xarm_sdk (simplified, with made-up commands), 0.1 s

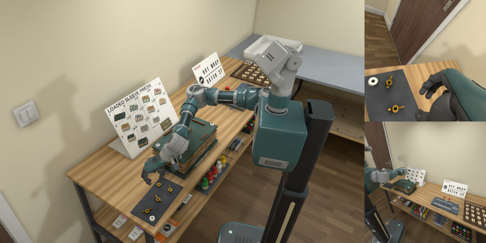R 496 145 117, 0 -1 -100, 94 35 0, 27, tips 15 26 124, 24 68 125, 6 68 125, -10 41 65, -21 39 59. Base. Camera 176 882 1062, 20 -76 -61, -97 -25 0
arm.set_servo_cartesian([496.4, 145.0, 117.5, -179.9, 0.3, 110.5])
arm.set_gripper_position(237)
arm.move_thumb(14.9, 25.9, 124.2)
arm.move_index(24.0, 67.6, 125.2)
arm.move_middle(5.9, 67.8, 125.0)
arm.move_ring(-9.9, 40.6, 65.2)
arm.move_little(-21.1, 39.2, 59.3)
base.move(0.0, 0.0, 0.0)

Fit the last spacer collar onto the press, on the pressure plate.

arm.set_servo_cartesian([486.9, 195.1, 94.9, -179.9, -0.2, 112.5])
arm.set_gripper_position(238)
arm.move_thumb(14.8, 25.4, 124.0)
arm.move_index(23.9, 67.3, 125.2)
arm.move_middle(5.9, 67.9, 124.9)
arm.move_ring(-10.0, 40.7, 65.2)
arm.move_little(-20.6, 38.9, 59.1)
